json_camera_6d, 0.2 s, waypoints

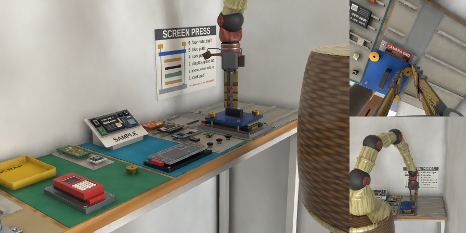R 191 -45 1349, 3 97 25, 22 -25 94, 26. Base. Camera 366, -2 -97 -25
{"arm": {"position": [0.191, -0.045, 1.349], "rotation": [-0.974, -0.025, 0.226, 0.225, -0.254, 0.941], "gripper": 0.026}, "base": [0.000, 0.000, 0.000]}

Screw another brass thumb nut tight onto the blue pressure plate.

{"arm": {"position": [0.192, -0.045, 1.349], "rotation": [-0.926, -0.060, 0.373, 0.375, -0.250, 0.892], "gripper": 0.016}, "base": [0.000, 0.000, 0.000]}
